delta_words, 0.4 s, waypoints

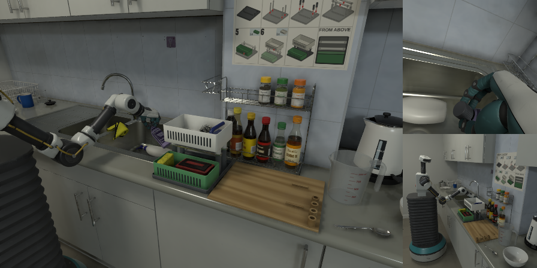R -259 450 1209, -1 94 34, 78 -21 59, 19, tips 14 29 124, 26 62 125, 8 63 125, -10 43 56, -22 42 51. Base. Camera 1376, 0 38 92, 100 1 0

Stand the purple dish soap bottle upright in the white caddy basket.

R right 39 up 94 near 56 tipaway 17 cw 18 tipleft 5 close 15t508539481i494479491m497483492r500500500l500500500 B500500499
